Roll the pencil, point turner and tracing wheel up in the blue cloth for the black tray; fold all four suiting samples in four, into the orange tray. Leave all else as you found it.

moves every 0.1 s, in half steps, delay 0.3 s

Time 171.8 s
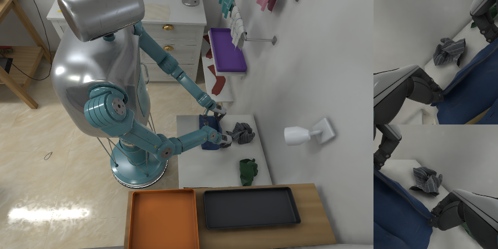C560 R576763367510599501599490507000t516538625i522550626m503547626e488694329 L573763414510599501401510493000t514462626i521450625m504451625e489688451

R500498500
L500500500
hold
hold
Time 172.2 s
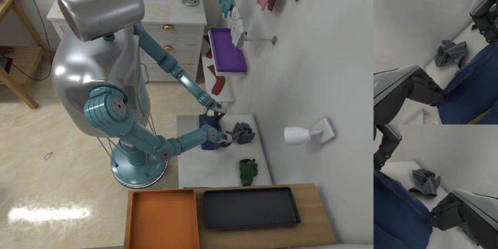C560 R575761367510599501599490507000t516538625i522550626m503547626e487695328 L572761414510599501401510493000t514462626i521450625m504451625e488688452

R491488500500500496500 L491488500500500496500
R482476499500500491500 L482476499500500491500
R477472497500500491500 L478472499500500491500
R478472499500500491500 L478472499500500491500
R473476499501500488500 L473478499502500490500
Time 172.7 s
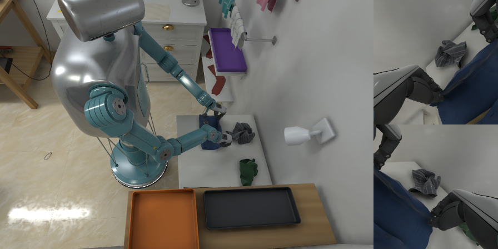C560 R574760367512599501599488507000t516538625i522550626m503547626e484696325 L571760414512599501401512493000t514462626i521450625m504451625e486690456

R468480497501500488500 L469480498501500488500
R464482498500500489500e463512475 L466482497501500487500e473512527
R466484497500500489500 L464484498501500488500
R464492498501500488500 L462490499501500488500
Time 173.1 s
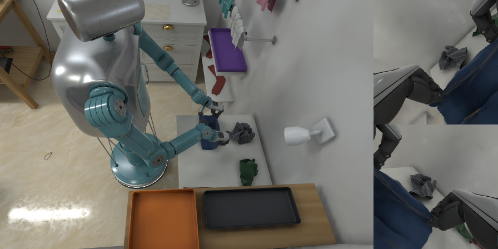C560 R569754367520598502598480507000t516538625i522550626m503547626e477699321 L566754414520598502402520493000t514463626i521450625m504452625e481693461

R462498497501500488500 L462496497500500489500
R460500498501500488500 L460500498500500489500
R462500497501500487500 L462502497501500488500
R462506497500500489500 L463508496501500488500
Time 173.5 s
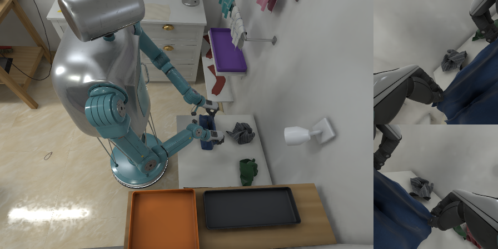C560 R562751366528596502596472506000t516538625i522550626m503547626e468702317 L559751414528596502404528493000t514463626i521450625m504452625e474696466

R464512498500500491500 L463512496500500491500
R466516497500500491500 L466514497500500491500
R469514498500500491500 L469514498500500491500
R480508500499500494500 L479510498
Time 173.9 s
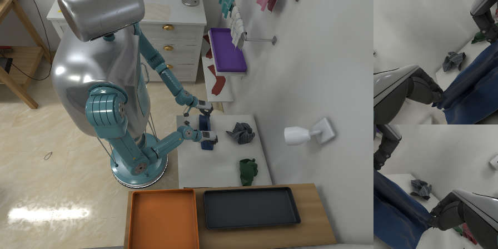C560 R554752366536593503593464506000t516538625i522550626m503547625e458704316 L551752413536593503407536494000t514463626i521450625m504452625e467699467

R492504501 L493504499501500497500
L500502500
hold
R500500500 L498502501
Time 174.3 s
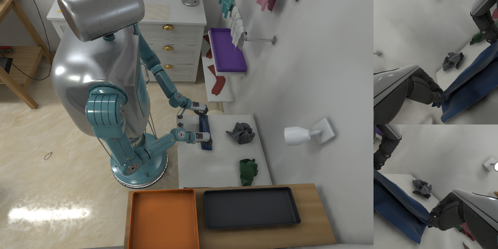C560 R549754366541591503591459506000t516538625i522550626m503547625e452704316 L546754412540591503409541494000t514463626i521450625m504452625e463700468

R488506499501500497500 L488508499499500498500e497500503
R478514499502500495500 L478514499499500494500
R471518498501500493500 L471518500501500493500
R471518498499500492500e471500504 L469518498501500493500
